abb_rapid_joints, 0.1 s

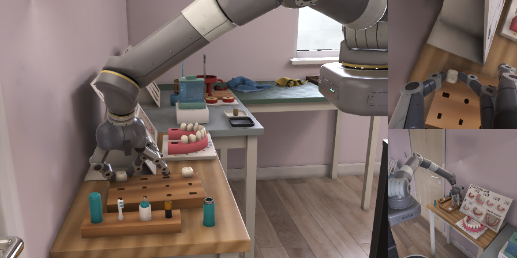R joints -58 72 -55 89 25 51 139, 670 108 53, 17 -41 -90, -89 -46 4, 24, tips 0 -25 176, 30 108 170, 0 22 178, -30 107 169. Torso joints 863. Base. Camera 410 1018 435, 8 -96 -28, -100 -8 -2
MoveAbsJ [-57.5,71.9,-55.5,88.8,25.5,50.6,138.6], vmax, fine, tool0;
g_MoveTo 24.0;
Set_thumb [0.0,-25.1,175.9];
Set_index [30.3,108.1,170.0];
Set_middle [0.0,22.1,177.7];
Set_ring [-30.3,107.3,169.2];
Set_torso [862.9];
Set_base [0.0,0.0,0.0];

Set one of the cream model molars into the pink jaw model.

MoveAbsJ [-57.7,71.2,-55.9,89.1,24.9,51.2,138.3], vmax, fine, tool0;
g_MoveTo 9.0;
Set_thumb [0.0,-18.5,173.7];
Set_index [30.3,104.5,172.4];
Set_middle [0.0,15.5,175.5];
Set_ring [-30.3,99.3,173.8];
Set_base [0.2,0.0,0.0];
